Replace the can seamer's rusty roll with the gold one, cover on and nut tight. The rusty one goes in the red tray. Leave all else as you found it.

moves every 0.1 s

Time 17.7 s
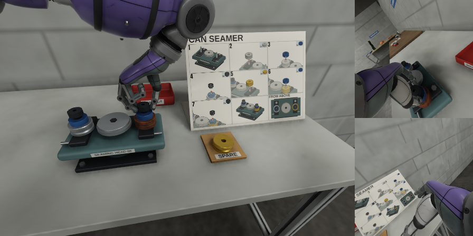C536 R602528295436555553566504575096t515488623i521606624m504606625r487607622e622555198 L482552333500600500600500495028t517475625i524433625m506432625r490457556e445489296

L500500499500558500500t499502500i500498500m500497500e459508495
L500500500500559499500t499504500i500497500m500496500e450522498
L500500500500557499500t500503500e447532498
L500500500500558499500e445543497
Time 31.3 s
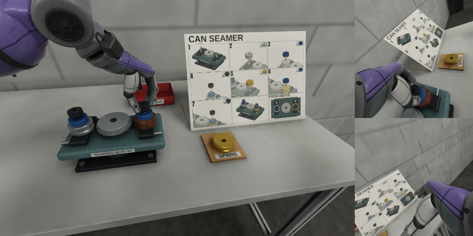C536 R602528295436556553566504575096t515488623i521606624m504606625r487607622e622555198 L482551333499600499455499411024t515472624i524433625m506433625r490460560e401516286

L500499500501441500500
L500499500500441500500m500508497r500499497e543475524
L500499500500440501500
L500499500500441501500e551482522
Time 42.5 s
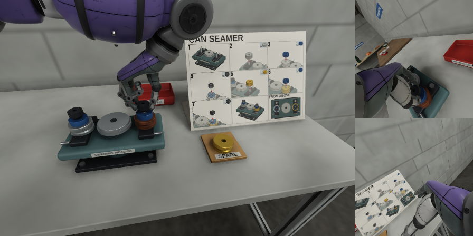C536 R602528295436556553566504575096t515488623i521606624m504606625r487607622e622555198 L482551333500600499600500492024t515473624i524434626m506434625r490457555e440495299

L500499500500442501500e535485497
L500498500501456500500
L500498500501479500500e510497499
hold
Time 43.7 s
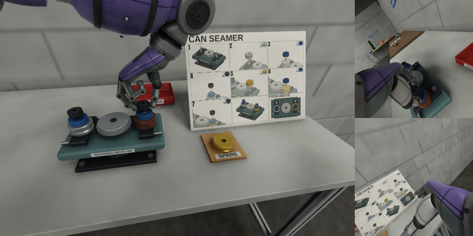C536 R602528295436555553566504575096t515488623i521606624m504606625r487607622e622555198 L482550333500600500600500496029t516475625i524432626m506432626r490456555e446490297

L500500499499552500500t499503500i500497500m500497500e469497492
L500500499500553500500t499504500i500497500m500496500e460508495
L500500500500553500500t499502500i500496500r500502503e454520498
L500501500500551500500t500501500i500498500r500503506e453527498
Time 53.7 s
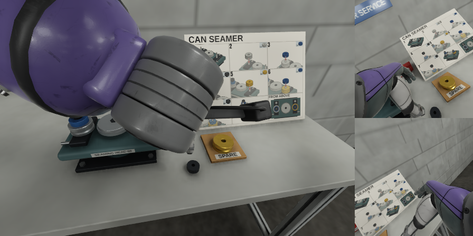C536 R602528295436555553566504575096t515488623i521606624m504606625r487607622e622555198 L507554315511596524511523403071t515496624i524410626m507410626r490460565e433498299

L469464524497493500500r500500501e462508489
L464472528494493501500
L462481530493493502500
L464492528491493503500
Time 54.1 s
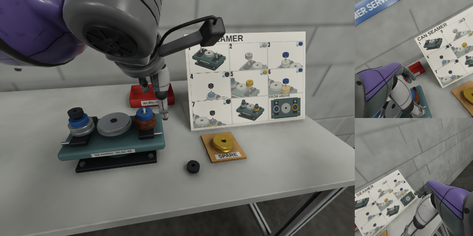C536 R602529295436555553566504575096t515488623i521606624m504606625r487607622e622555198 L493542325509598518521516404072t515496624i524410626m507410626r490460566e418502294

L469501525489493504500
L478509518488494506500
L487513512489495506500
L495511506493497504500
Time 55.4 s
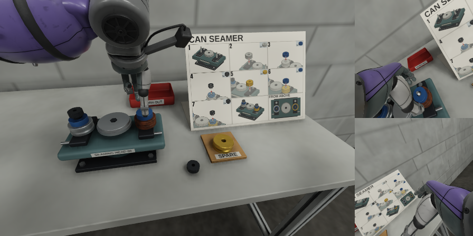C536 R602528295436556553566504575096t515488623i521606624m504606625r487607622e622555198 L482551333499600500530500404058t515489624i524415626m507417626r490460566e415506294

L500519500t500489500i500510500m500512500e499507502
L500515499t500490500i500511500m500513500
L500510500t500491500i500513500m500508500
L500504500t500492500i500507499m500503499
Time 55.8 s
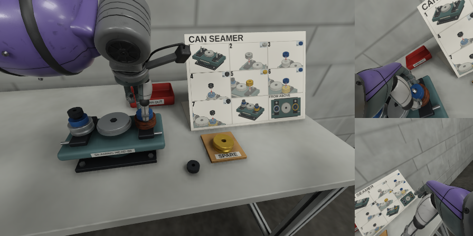C536 R602528295436556553566504575096t515488623i521606624m504606625r487607622e622555198 L482556333500600500530500404037t515479625i524428626m507428626r490460566e415509295

L500503500t500501500i500502499m500503499
Lt500495499i499503499m499505499r500500499
Lt501489497i499507499m499508498r500500497
Lt501484496i499508498m499509497
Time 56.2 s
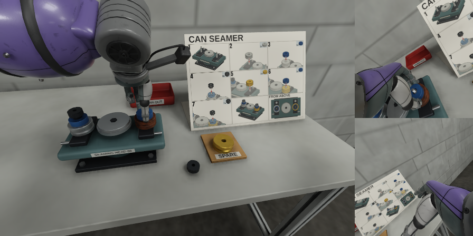C536 R602528295436556553566504575096t515488623i521606624m504606625r487607622e622555198 L482556333500600500530500404035t515479624i524429625m506429625r490460564e415509295

Lr500500497
Lt501484497i499508499m500510498r500500497
Li499508499
L500500499r500500497
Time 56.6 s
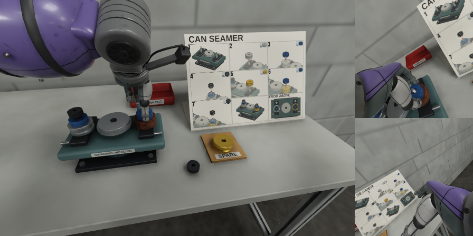C536 R602528295436556553566504575096t515488623i521606624m504606625r487607622e622555198 L482556333500600500530500404035t515479624i524429626m506429626r490460561e415509295

L500498499m500510497r500499497
L500494499
L501489499i499509498r500499497
L501484499
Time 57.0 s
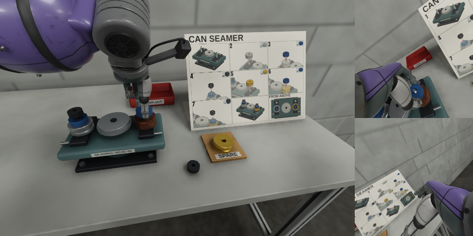C536 R602528295436556553566504575096t515488623i521606624m504606625r487607622e622555198 L482553333500600500530500404035t515478624i524429626m506429626r490458557e415508295

L500481499
L500478500t500485496r500499499
L500476500
L502474500501500500500
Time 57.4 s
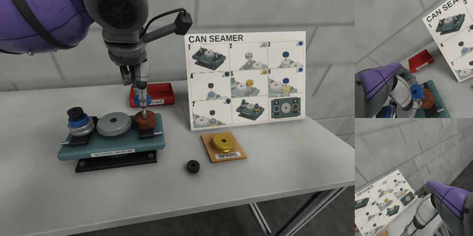C536 R602528295436556553566504575096t515488623i521606624m504606625r487607622e622555198 L482545333500600500530500404035t515479624i524430625m506430626r490458556e416505294

L513481498507500497500e507488499
L526491496514500494500e512489502
L536508494516500494500
L540522494514500495500
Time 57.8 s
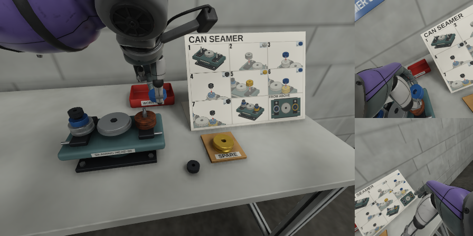C536 R602528295436556553566504575096t515488623i521606624m504606625r487607622e622555198 L494543332506598518530515406035t515480624i524430625m506430626r490457556e421501295

L537533495510500496500
L533539495506500497500
L526544496501500499500e529514516
L520545498497500501500t501483497i498507499e525517514
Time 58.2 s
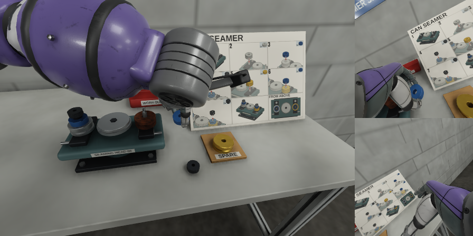C536 R602528295436556553566504575096t515488623i521606624m504606625r487607622e622555198 L506559330509597524531520407035t515480624i524430625m506430626r490457556e434506303

L514545500492500503500e521517511
L509542501488500504500
L505535502485500505500
L503528502484501506500
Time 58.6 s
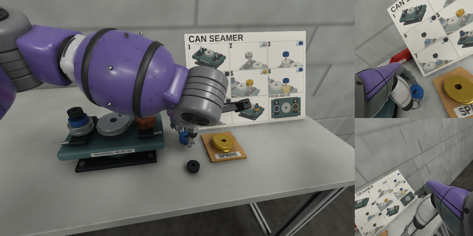C536 R602528295436556553566504575096t515488623i521606624m504606625r487607622e622555198 L510576330502600506530505405035t515479624i523430626m506430626r490457556e442513307

L501520501490501504500
L500515500
L500509500
L500506500500500500500
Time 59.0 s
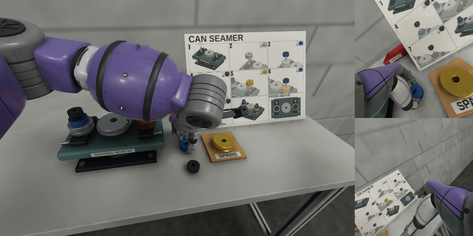C536 R602528295436556553566504575096t515488623i521606624m504606625r487607622e622555198 L510581330500600500529500404035t515479624i523430626m506430626r490457556e443517308

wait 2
Lt501488498i500505499m500506499
L500501500t500496500i500502500m500502500
L500500500t500501500i500499500m500499500
L500499500t500501500i500498500m500499500
L500495500t500501500i500498500m500498500
L499490500t500502500i500497500m500498500e499492498
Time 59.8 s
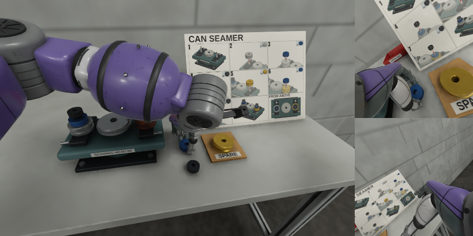C536 R602528295436556553566504575096t515488623i521606624m504606625r487607622e622555198 L510581330500600500529500404039t515482625i524428626m506428626r490457556e443517308

L499483500501498498500t500505500i500493500m500493500r500501502e497489497
L499477500502496496500t500510500i500488500m500489500r500501505e495487496
L497470500503495495500t500514500i500485500m500485500r500502506
L495462500504495494500t500516499i500484499m500483499r500502506
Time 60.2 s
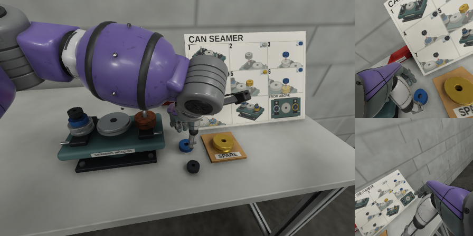C536 R602528295436556553566504575096t515488623i521606624m504606625r487607622e622555198 L509572330504600503534501406059t514491625i524416626m506417626r490459560e441512306

L491455500505494494500t501513499i500487499m500486499r500501505
L486452500505494494500t501507500r500500504
L479452501504494493500e474480485
L472456502504494493500
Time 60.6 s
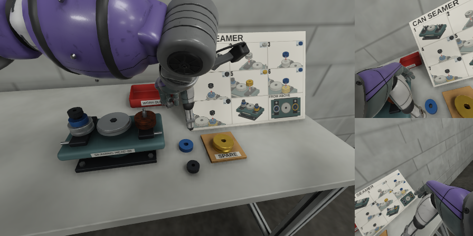C536 R602528295436555553566504575096t515488623i521606624m504606625r487607622e622555198 L504553331513599510542504409085t515503624i524404625m506403625r490460566e433505302

L464464503504493493500
L458476503504494494500
L459491504504494494500
L464505503504494494500
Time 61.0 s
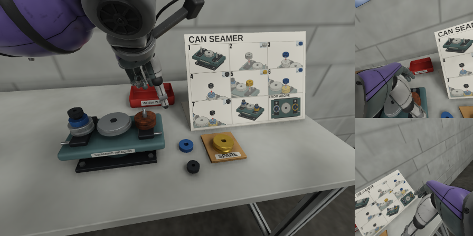C536 R602528295436555553566504575096t515488623i521606624m504606625r487607622e622555198 L488542332522596518550505413085t515503625i524404625m506403625r490460566e416505294

L476515502503495495500
L488517500503496496500
L496514500
L499509500e499501499
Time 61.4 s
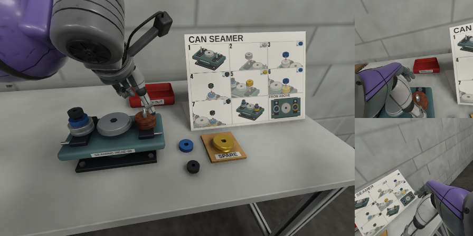C536 R602528295436555553566504575096t515488623i521606624m504606625r487607622e622555198 L482547333526594523555505417085t515503625i524404625m506403625r490460566e409511291

hold
hold
hold
L500511500t500495500i500507500m500506500
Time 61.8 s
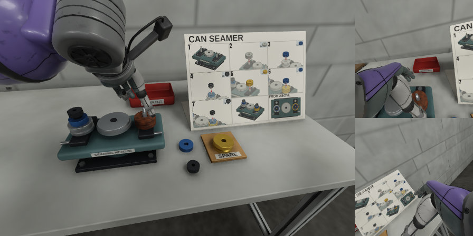C536 R602528295436556553566504575096t515488623i521606624m504606625r487607622e622555198 L482548333526594523555505417085t515503625i524404625m506403625r490460566e409511291

L500522500t500490500i500513500m500512500
L500526500t500489499i500513500m500512500
L500523501t500490499i500513500m500512500
L500517500t500489500i500511500m500512500
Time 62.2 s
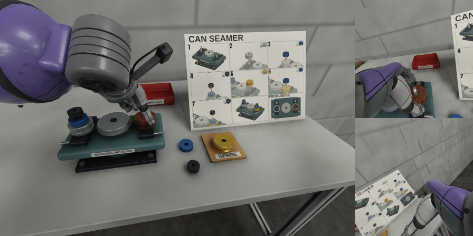C536 R602528295436556553566504575096t515488623i521606624m504606625r487607622e622555198 L482558333526594523555505417059t516491624i524418625m506416625r490460566e408515292

L500512500t499489500i500505500m500510500
L500506500t500496500i500499500m500505500
L500504500t500497500i499503500m500501500
Lt501489499i499508499m500505499r500500498
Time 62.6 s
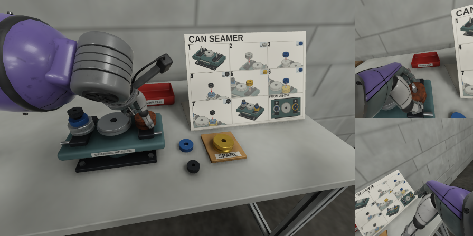C536 R602528295436556553566504575096t515488623i521606624m504606625r487607622e622555198 L482560333526594523555505417051t515487624i524421625m506422625r490460566e408516293

Lt501480497i499512498m500509497r500500497
Lt501479497
Lt501477496i499513498m500511497r500500497
Lr500500497
Lm500510498
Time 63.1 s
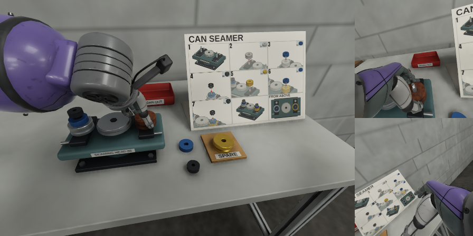C536 R602528295436556553566504575096t515488623i521606624m504606625r487607622e622555198 L482561333526594523555505417048t515486624i524423625m506423625r490459562e408516293

Lr500500497
L501498500
L501494500
L501488500t502478496r500499498e500491498
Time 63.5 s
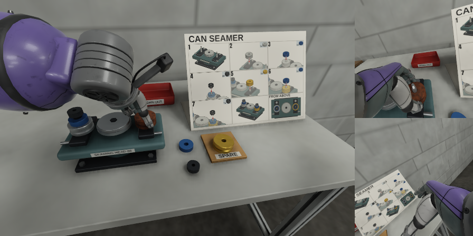C536 R602528295436556553566504575096t515488623i521606624m504606625r487607622e622555198 L482560333526594522555505417048t514486624i524423625m506423625r490459559e408516293

L500483499
L500479499
L500476499t504478496m500511497r500499499
L500472500
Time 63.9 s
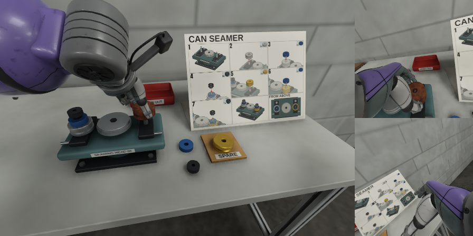C536 R602528295436556553566504575096t515488623i521606624m504606625r487607622e622555198 L482551333526594523555505417048t515486624i524423625m506423625r490458557e408512292

L500470500
L500470500r500499499
L500471502
L498478515500498500500e504490499
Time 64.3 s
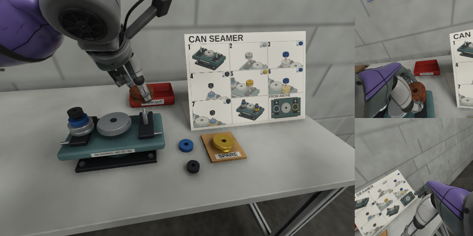C536 R602528295436556553566504575096t515488623i521606624m504606625r487607622e622555198 L482540334526594523555505417048t516486624i524423625m506423625r490457556e409508291

L497485531500497500500e505494502
L496494544500496500500e508499506
L495499553500495500500e512503510
L495503554501494500500e516503512
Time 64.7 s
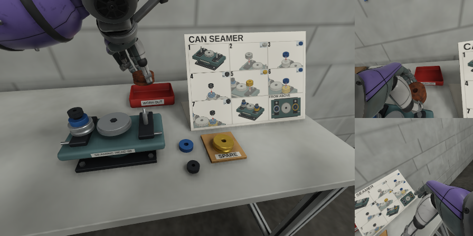C536 R602528295436556553566504575096t515488623i521606624m504606625r487607622e622555198 L480538353525594524561504421048t516486624i524423625m506423625r490457556e413507293

L495506556501494500500e518504513
L495509555501495500500e520506514
L495511554501495500500e522506514
L495514554502494500500e526507515
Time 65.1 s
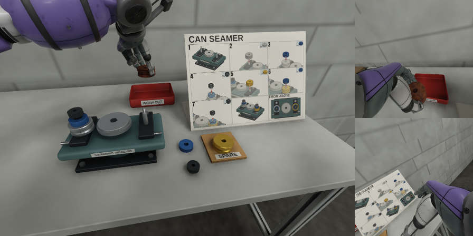C536 R602528295436556553566504575096t515488623i521606624m504606625r487607622e622555198 L478542376523594525566504425048t516486624i524423625m506423625r490457556e422510299

L496516552502494500500e528510515
L496522550501494500500e531513515
L496526547501495500500e533516515
L496530539501495500500e530517512
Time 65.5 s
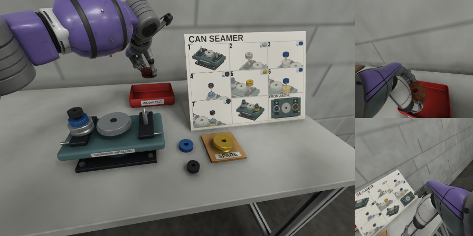C536 R602528295436556553566504575096t515488623i521606624m504606625r487607622e622555198 L476552396520594527572504431048t516486624i524423625m506423625r490457556e435514305

L497531529502495500500e526518511
L499528517502495500500e517514506
L500526509501496500500
L501518504
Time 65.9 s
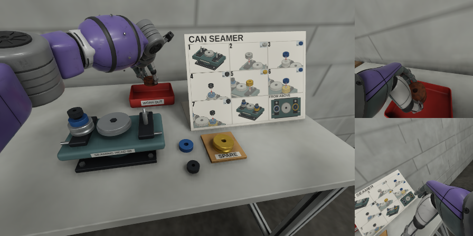C536 R602528295436556553566504575096t515488623i521606624m504606625r487607622e622555198 L475564403519594529576504435048t516486624i524423625m506423625r490457556e443521309

L500512500
L499505499
hold
hold
L501499500
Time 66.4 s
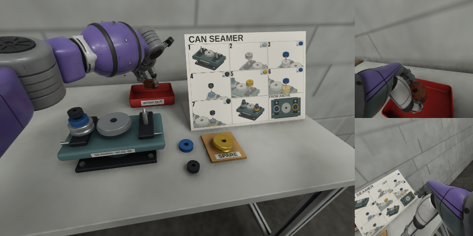C536 R602528295436556553566504575096t515488623i521606624m504606625r487607622e622555198 L475566403519594529576505436048t516486624i524423625m506423625r490457556e443522309

hold
hold
L499507499
L499516499
